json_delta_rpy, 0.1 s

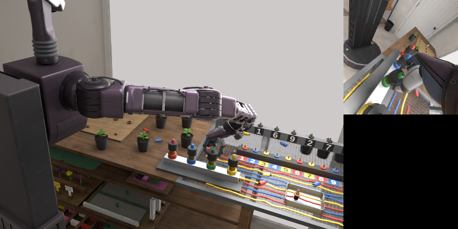R 455 -371 115, -1 0 -100, -24 97 0, 25, tips 13 13 105, 13 63 106, 5 37 53, -8 35 47, -18 35 43. Base. Camera -481 -747 773, 76 46 -45, 54 -84 5

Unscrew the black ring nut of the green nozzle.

{"arm": {"rotation": {"roll": 0.0, "pitch": 0.1, "yaw": -8.2}, "grip": 0.37, "middle": {"middle_x": 0.0, "middle_y": 0.3, "middle_z": 1.3}, "little": {"little_x": 0.5, "little_y": -0.6, "little_z": 1.7}}}
